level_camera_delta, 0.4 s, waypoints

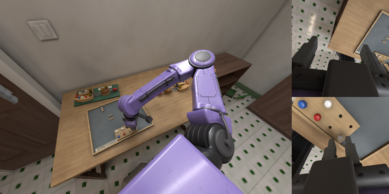R -67 531 241, 0 100 0, 13 0 99, 22. L -533 277 198, 0 100 0, 78 0 63, 94. Base. Head -39 49. Camera 594, 0 75 66, 100 0 0

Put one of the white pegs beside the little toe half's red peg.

R500527500500500500500 L500500500 B500500500 E500500
